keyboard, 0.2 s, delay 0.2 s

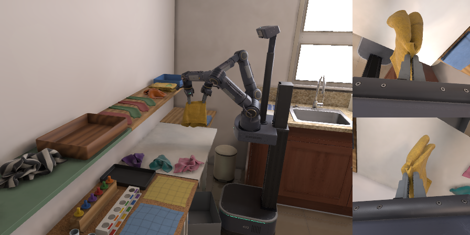R 230 568 2034, -21 97 14, 22 19 -96, 8. L 113 567 2006, 12 97 22, -22 -19 96, 4. Base. Camera 1670, 0 33 94, 100 -1 0

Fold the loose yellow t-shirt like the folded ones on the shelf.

R> a2 r32 w13 i3 q7 j1 x2 L> d4 r31 w1 i3 q7 j1 x4
